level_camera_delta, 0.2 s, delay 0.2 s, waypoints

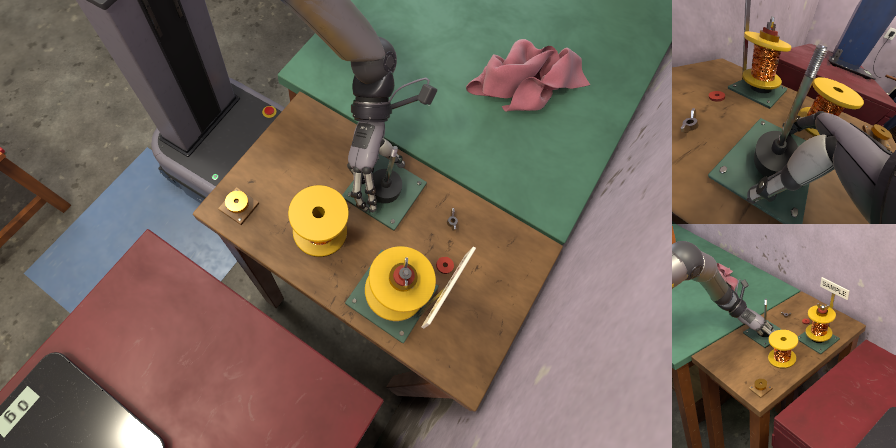R 90 679 334, 42 85 -30, -58 0 -82, 81, tips 13 -11 103, 20 89 104, 5 91 105, -9 34 55. Base. Camera 703, 1 93 36, 100 -1 0

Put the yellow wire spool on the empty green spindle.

R493486504500500499500t500500500i500499500m500499500r500500500 B500500500
